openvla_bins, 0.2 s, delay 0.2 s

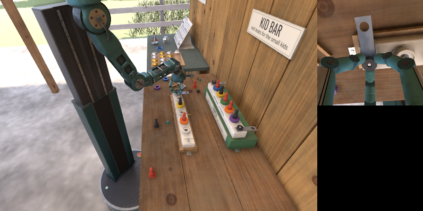R 135 -102 1167, 5 77 64, -55 55 -62, 22, tips 0 -19 151, 15 8 152, -20 11 152. Base. Camera 747, -5 -77 -64

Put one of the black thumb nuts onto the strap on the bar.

126 127 127 124 78 86 48 128 126 128 130 129 128 127 129 128 128 128 128
